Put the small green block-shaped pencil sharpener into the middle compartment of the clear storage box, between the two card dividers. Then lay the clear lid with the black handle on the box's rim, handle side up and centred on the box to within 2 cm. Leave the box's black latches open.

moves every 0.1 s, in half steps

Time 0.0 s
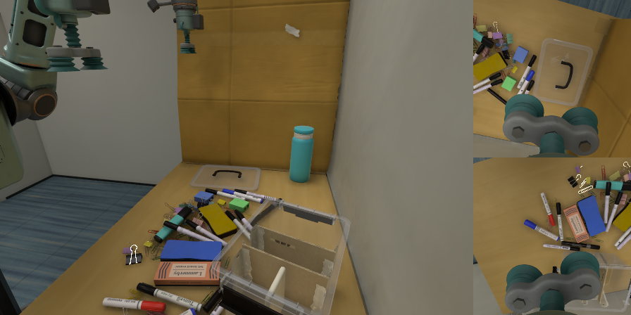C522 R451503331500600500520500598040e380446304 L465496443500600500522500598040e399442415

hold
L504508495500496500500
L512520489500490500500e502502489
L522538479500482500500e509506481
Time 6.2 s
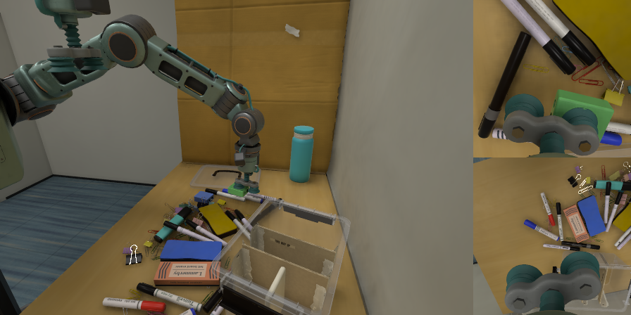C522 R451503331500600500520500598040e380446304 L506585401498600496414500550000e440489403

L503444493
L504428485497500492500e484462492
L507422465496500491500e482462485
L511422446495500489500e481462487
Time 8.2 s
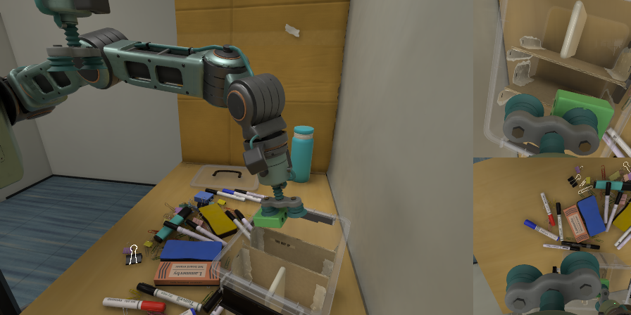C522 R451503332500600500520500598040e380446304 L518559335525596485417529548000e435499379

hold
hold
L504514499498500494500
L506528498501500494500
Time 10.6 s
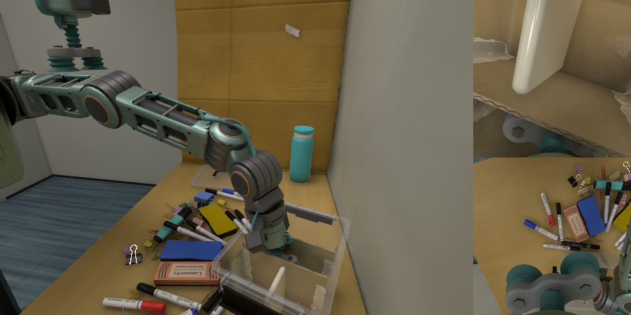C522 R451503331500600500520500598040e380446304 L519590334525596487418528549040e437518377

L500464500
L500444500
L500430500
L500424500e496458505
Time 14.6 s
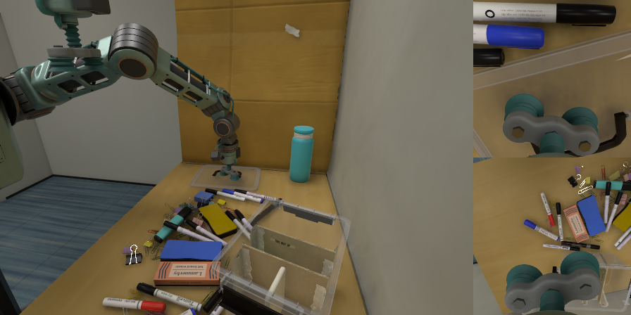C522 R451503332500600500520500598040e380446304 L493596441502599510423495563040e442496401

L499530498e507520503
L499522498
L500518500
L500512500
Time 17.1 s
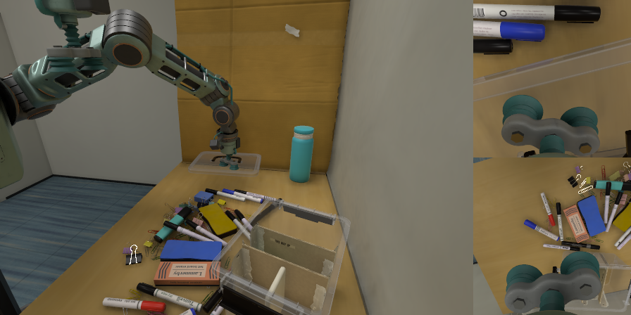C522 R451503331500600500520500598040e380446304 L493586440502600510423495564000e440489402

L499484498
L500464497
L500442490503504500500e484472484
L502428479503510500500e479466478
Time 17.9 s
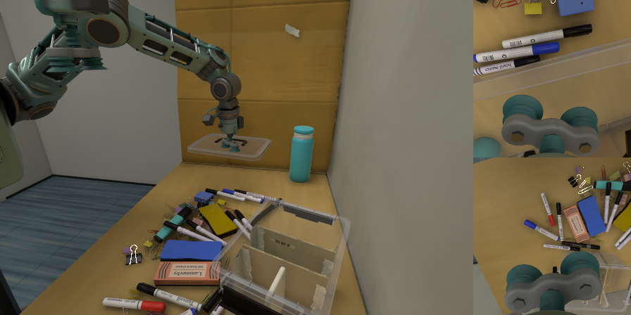C522 R451503331500600500520500598040e380446304 L495565426504599509441495581000e432478392

L521490397503554500500
L519500396500554500500
L519502396500554500500
L519500396500556500500
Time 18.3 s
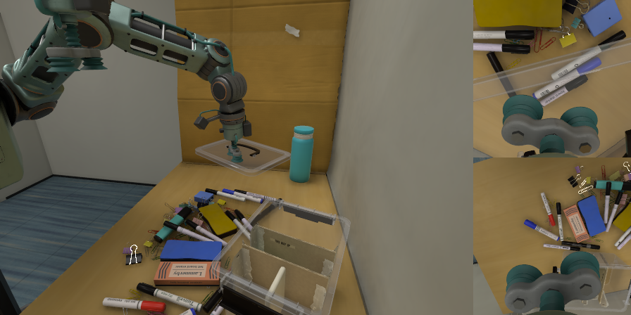C522 R451503331500600500520500598040e380446304 L499564403507599508480494598000e429481382

L519500396500556500500
L518500394500556500500
L518502397499554498500
L519500396499554498500
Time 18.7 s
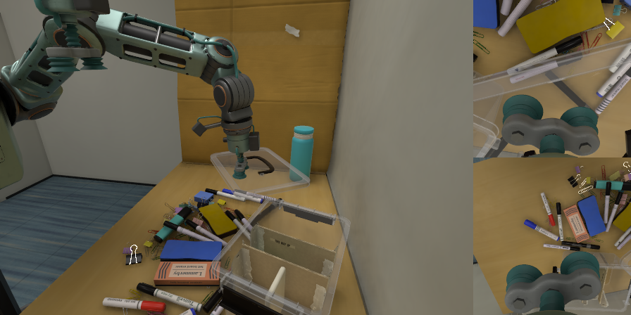C522 R451503331500600500520500598040e380446304 L502564380509600504522494597000e428485377

L521500397499554498500
L521502397499554498500
L519502396500554500500
L519502396500554500500
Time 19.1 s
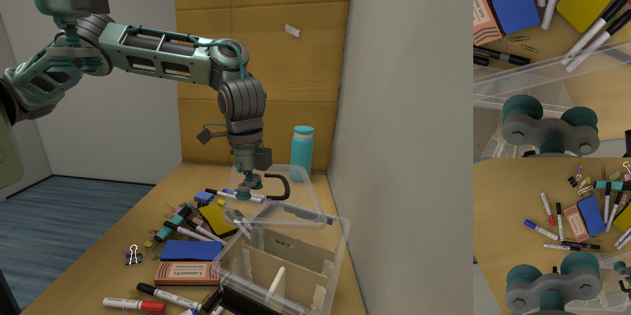C522 R451503331500600500520500598040e380446304 L506564357509600500560494580000e433494378

L519504399499554498500
L519502409499548498500
L516500432499536498500
L511498456499524498500
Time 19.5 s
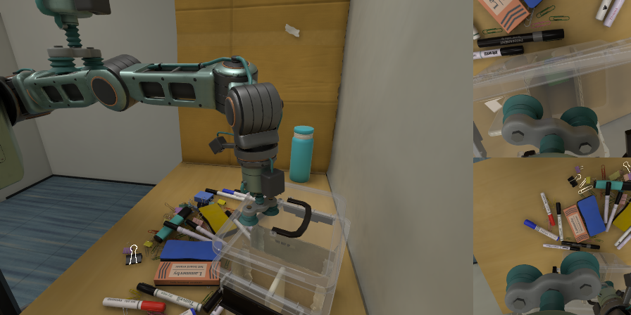C522 R451503331500600500520500598040e380446304 L510564338508600497584495554000e439512382

L505498477
L501500492499502498500
hold
L503500500499500498500
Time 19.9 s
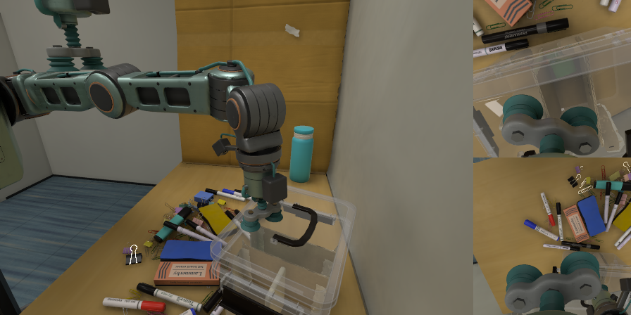C522 R451503332500600500520500598040e380446304 L510564335508600496587495550000e439514381

L503500500
L499506498498500494500
L497514500497500492500
L496518498496500491500
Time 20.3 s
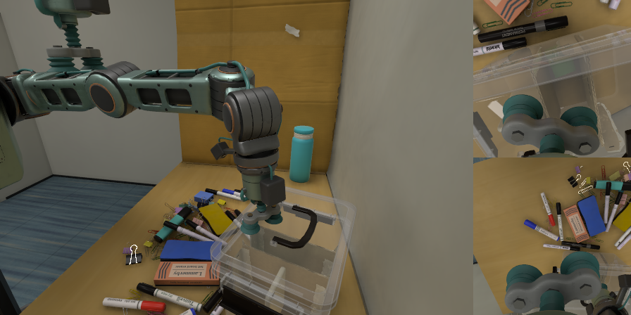C522 R451503331500600500520500598040e380446304 L510565335512599495587492550000e439514381

L494520499497500492500
L494516499
L498512501499500498500
L501510502
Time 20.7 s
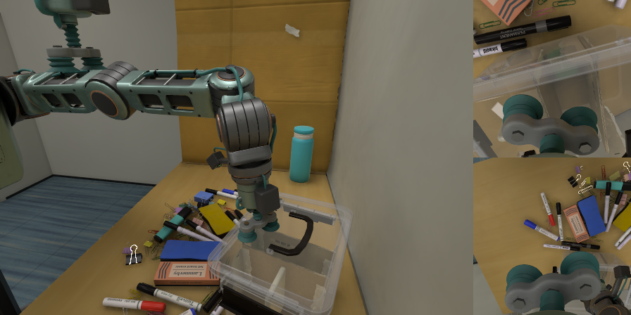C522 R451503331500600500520500598040e380446304 L509569334515599494586490550000e439515381

L503508500
L507504500
L511500502
L511500502
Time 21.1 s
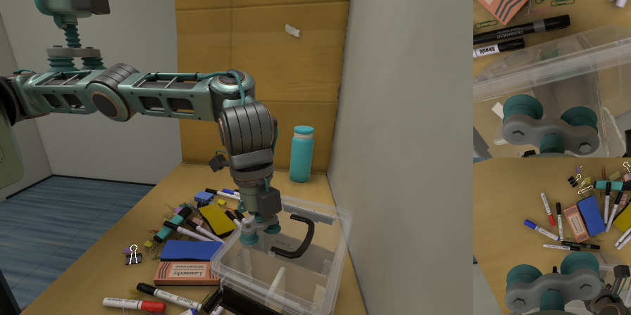C522 R451503331500600500520500598040e380446304 L510570335515599494586490550000e439516381

hold
L504500499498500501500
L504502499499500506500
L502504499497500507500
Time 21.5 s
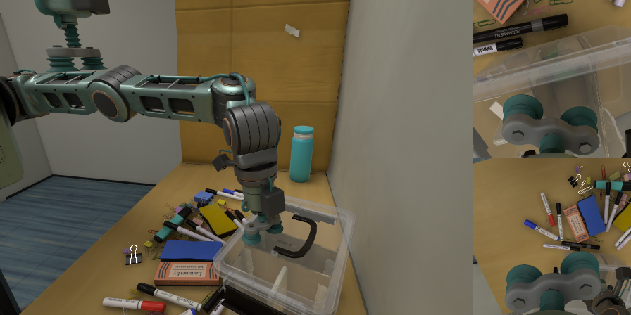C522 R451503331500600500520500598040e380446304 L511571335512599494586493550000e439516382

L500508500498500504500
L499514498500500503500
L499522498499500506500
L499528498
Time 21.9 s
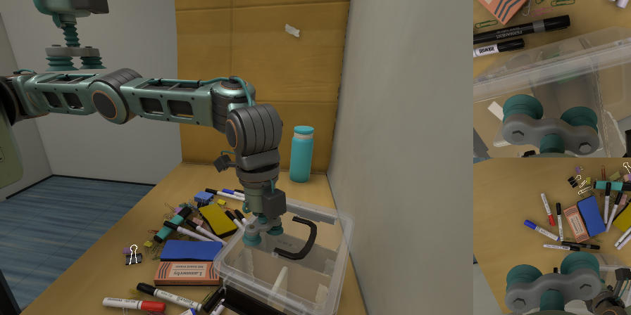C522 R450502332500600500520500598040e380446304 L511571335511599493586494550000e440518382

L497536500500500507500
hold
hold
L499532498
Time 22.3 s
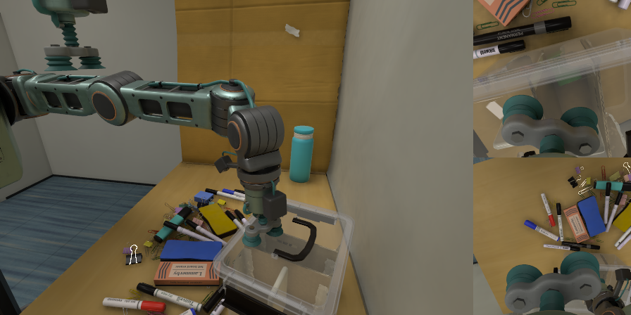C522 R450503332500600500520500598040e380446304 L511572335509599493587495550000e440519382

hold
hold
L499534498
L499538498501500504500
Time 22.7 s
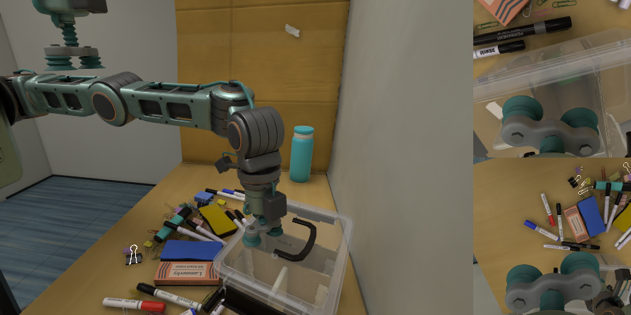C522 R450502332500600500520500598040e380446304 L511572335509599493587495550000e440519381

L499540498
L499542498499500506500
L499542498
hold
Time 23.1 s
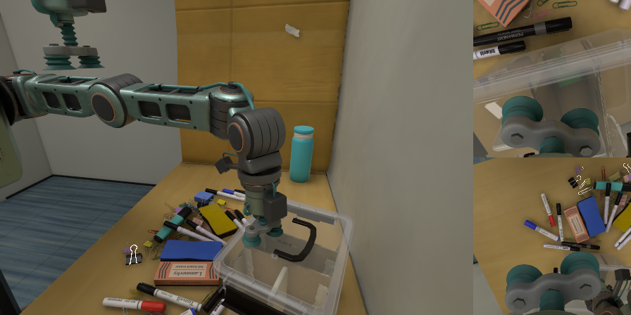C522 R450502332500600499520500598040e380446304 L511573335509599494587496550000e439520381

hold
L497542500500500507530
hold
L497540500501500504500
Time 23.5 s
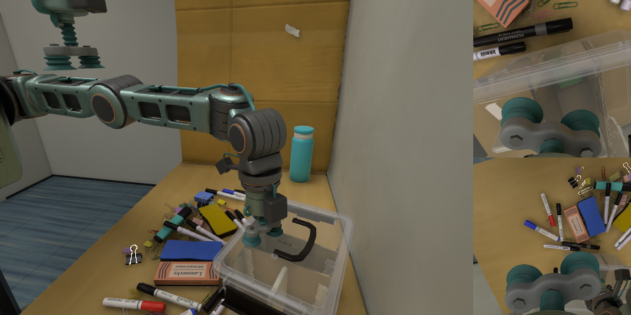C522 R450502332500600500520500598040e380446304 L510574335507600494587497550040e439520381

hold
hold
hold
L500530500e499502496
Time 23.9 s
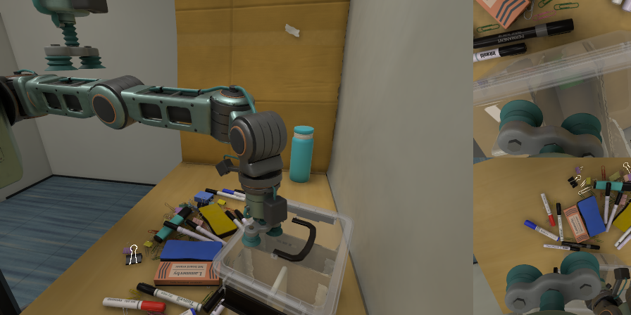C522 R450502332500600500520500598040e380446304 L510574335507600494587497550040e439521381

Le496482491
Le491464487
Le489466488
Le490476490
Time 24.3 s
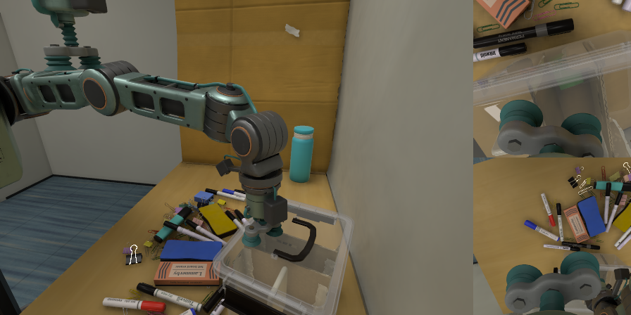C522 R450502331500600500520500598040e380446304 L510574335507600494587497550040e438513379

Le492482489
hold
Le495498493
hold
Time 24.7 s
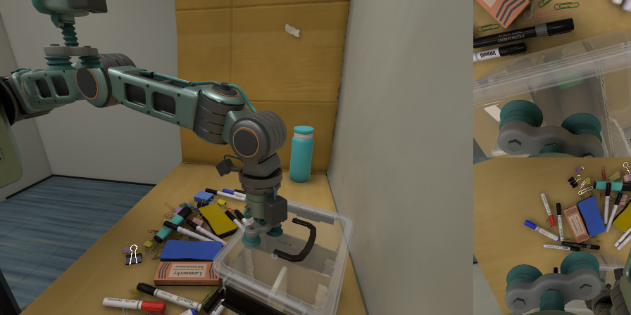C522 R450502332500600500520500598040e380446304 L511574335507600494587497550040e437509378

hold
L500528500e497512492
L498522501e497506492
L498514501500500500500e498494497
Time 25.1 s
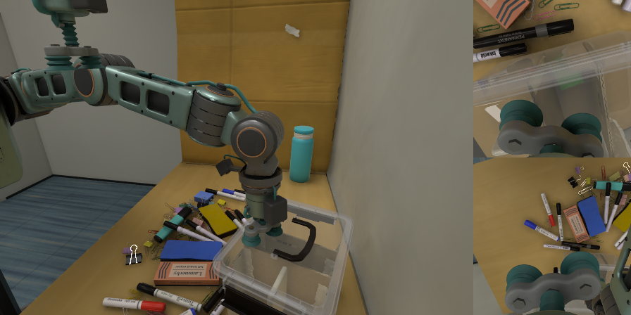C522 R450503331500600500520500598040e380446304 L510574335507600494587497550040e436509377

L500508500499500498500
L500500500499500496500
L498492501
L498484501500500497500
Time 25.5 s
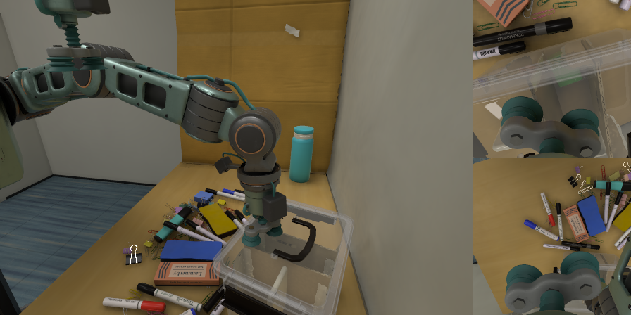C522 R451503331500600500520500598040e380446304 L510572335509599494587495550040e435505377

L500472500499500498500
L498454501
L493436505
L484430509
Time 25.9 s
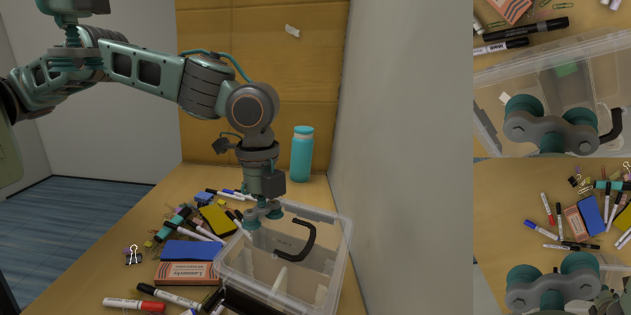C522 R451503331500600500520500598040e380446304 L509561335510599493587495550040e434497378

L467434519
L451442527
L440448533
L440456533
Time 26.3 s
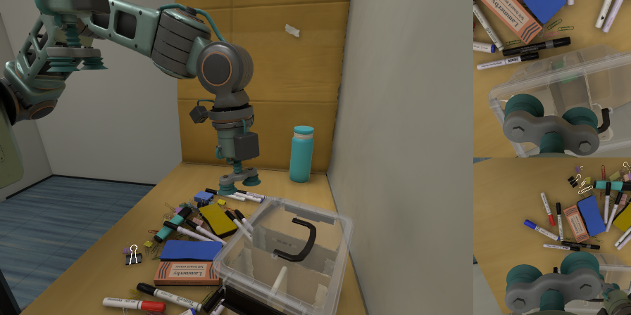C522 R451503331500600500520500598040e380446304 L498549341510599493587495549040e427476385

L452468526
L470480516
L486490508
hold
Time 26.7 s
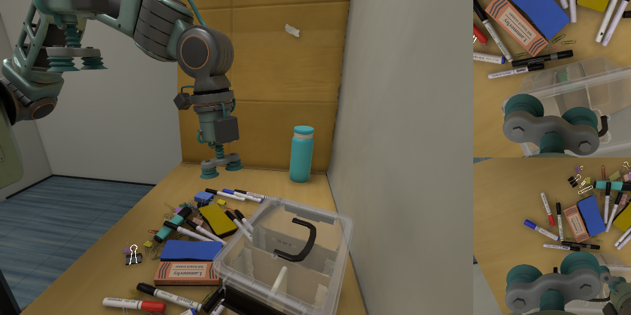C522 R451503331500600500520500598040e380446304 L493545345510599493587495550040e422467389

hold
hold
hold
hold
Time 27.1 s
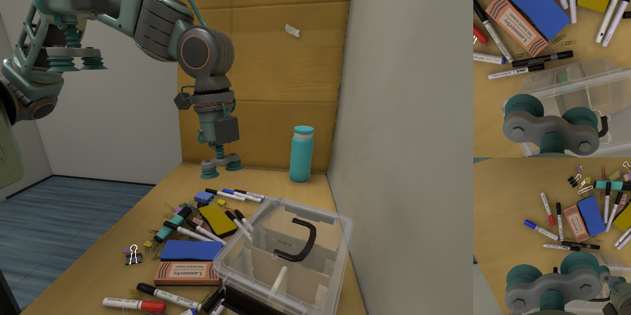C522 R451503331500600500520500598040e380446304 L493545345510599493587495550040e422467389

hold
hold
hold
